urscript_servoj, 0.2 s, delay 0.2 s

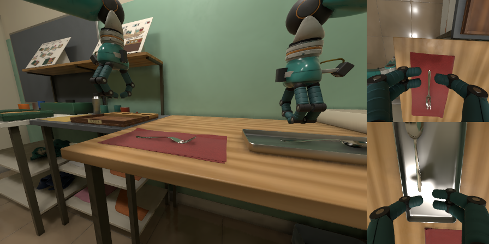R joints 128 60 -88 97 99 -85 -118, 555 -138 64, 6 -5 -100, -100 -2 -6, 16, tips 0 -17 129, 12 16 130, -12 16 131. L joints 147 96 -107 109 -71 88 39, 477 344 124, 0 1 -100, 100 -1 0, 22, tips 0 20 129, 12 -19 131, -12 -19 131. Torso joints 324. Base. Camera 176 30 121, 93 31 -18, 32 -95 0
servoj([2.2347, 1.0532, -1.5302, 1.6878, 1.7252, -1.4806, -2.0544]) # right
rq_move(223) # right
set_thumb([0.000, -0.017, 0.129]) # right
set_index([0.012, 0.016, 0.130]) # right
set_middle([-0.012, 0.016, 0.131]) # right
servoj([2.5641, 1.6810, -1.8704, 1.9047, -1.2418, 1.5314, 0.6758]) # left
rq_move(210) # left
set_thumb([0.000, 0.020, 0.129]) # left
set_index([0.012, -0.019, 0.131]) # left
set_middle([-0.012, -0.019, 0.131]) # left
set_torso([0.324])
set_base([0.000, 0.000, 0.0000])

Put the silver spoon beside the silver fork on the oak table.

servoj([2.2078, 1.2054, -1.5620, 1.6505, 1.7036, -1.4459, -2.2540]) # right
rq_move(224) # right
set_index([0.012, 0.015, 0.130]) # right
servoj([2.5615, 1.6805, -1.8719, 1.9045, -1.2429, 1.5290, 0.6750]) # left
set_thumb([0.000, 0.021, 0.129]) # left
set_torso([0.325])
